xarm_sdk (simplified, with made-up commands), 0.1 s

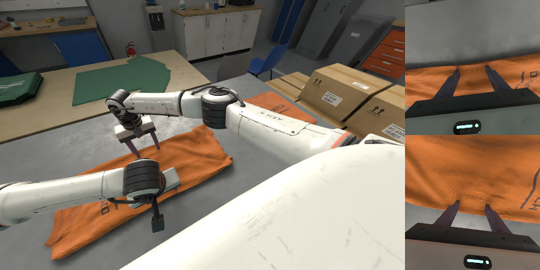R 551 21 19, -1 -1 -100, -2 100 -1, 77. L 341 18 21, 22 1 -98, -2 100 0, 78. Base. Head -28 50. Camera 138 -36 526, 57 -30 -76, -47 -88 0
right.set_servo_cartesian([550.9, 21.5, 18.7, -179.7, -0.5, -178.9])
right.set_gripper_position(513)
left.set_servo_cartesian([340.7, 17.6, 21.2, 179.9, 12.8, -178.7])
left.set_gripper_position(517)
base.move(0.0, 0.0, 0.0)
head.move(-28.0, 49.9)

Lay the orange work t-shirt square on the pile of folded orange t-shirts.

right.set_servo_cartesian([552.2, 21.5, 14.8, -179.7, -0.4, -178.9])
left.set_servo_cartesian([340.6, 17.6, 18.0, 179.9, 12.8, -178.7])
left.set_gripper_position(523)
base.move(-0.1, 0.0, 0.0)
head.move(-27.9, 49.9)
